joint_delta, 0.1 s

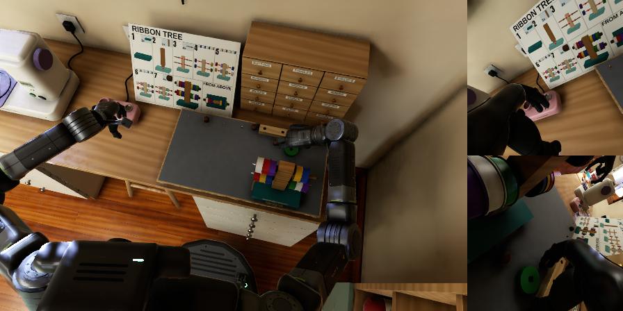R joints 46 31 -24 67 77 -87 -94, 555 -256 86, 28 3 -96, -14 99 -1, 58, tips 15 10 125, 24 83 126, 7 84 125, -10 40 65, -21 40 59. L joints 60 66 -60 117 48 -77 61, 476 318 186, 0 0 -100, -98 -21 0, 58, tips 15 -10 124, 24 -83 125, 6 -83 126, -10 -40 66, -21 -39 59. Torso joints 319. Base. Camera 77 -132 1059, 38 7 -92, 18 -98 0

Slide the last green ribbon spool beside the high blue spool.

R501497501485508498471501t500500500i500500500m500500500r500500500l500500499 L500500500500500500500501t500500500m500500500r500500500l499500499 B500500500
